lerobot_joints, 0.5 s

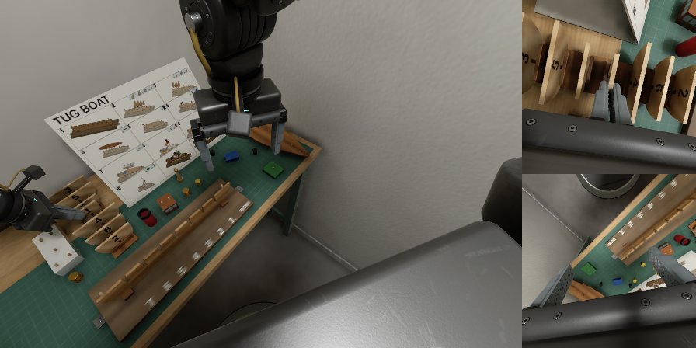R joints 152 7 -126 124 -35 38 -154, 379 -82 319, 0 0 -100, 0 100 0, 110. L joints 100 58 -122 101 -40 6 -102, 549 352 64, 25 -36 -90, -83 -56 0, 5. Torso joints 711. Base. Camera 122 -24 599, 58 -20 -79, -33 -94 0
{"right_j1.pos": 151.7, "right_j2.pos": 7.4, "right_j3.pos": -126.4, "right_j4.pos": 124.4, "right_j5.pos": -34.6, "right_j6.pos": 37.8, "right_j7.pos": -154.1, "right_grip.pos": 100, "left_j1.pos": 99.6, "left_j2.pos": 58.0, "left_j3.pos": -121.9, "left_j4.pos": 101.3, "left_j5.pos": -40.2, "left_j6.pos": 6.3, "left_j7.pos": -102.2, "left_grip.pos": 4, "t1.pos": 710.7, "forward.pos": 0.0, "left.pos": 0.0, "turn_left.pos": 0.0}

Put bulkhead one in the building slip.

{"right_j1.pos": 151.8, "right_j2.pos": 7.5, "right_j3.pos": -126.4, "right_j4.pos": 124.3, "right_j5.pos": -34.6, "right_j6.pos": 38.0, "right_j7.pos": -154.2, "right_grip.pos": 100, "left_j1.pos": 113.7, "left_j2.pos": 56.6, "left_j3.pos": -120.2, "left_j4.pos": 106.0, "left_j5.pos": -50.6, "left_j6.pos": 15.2, "left_j7.pos": -99.8, "left_grip.pos": 0, "t1.pos": 709.4, "forward.pos": 0.0, "left.pos": 0.0, "turn_left.pos": 0.0}
